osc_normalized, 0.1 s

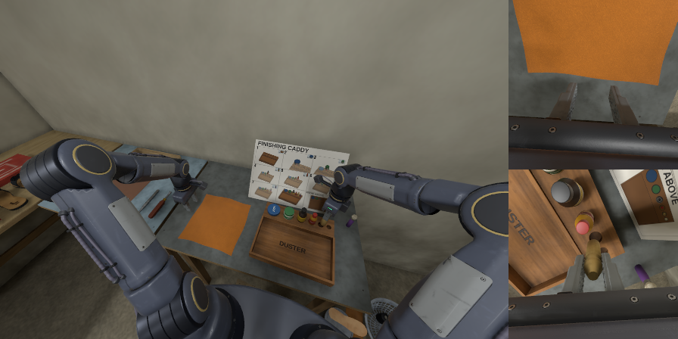R 484 -161 122, -1 0 -100, 90 -44 -1, 22. L 405 414 81, 0 0 -100, -100 1 0, 43. Base. Camera 53 24 723, 70 20 -69, 27 -96 0

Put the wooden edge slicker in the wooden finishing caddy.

[0.005, 0.003, -0.004, 0.000, 0.000, 0.000, 0.72, 0.000, 0.000, 0.000, 0.000, 0.000, 0.000, 0.21, 0.000, 0.000, 0.000]
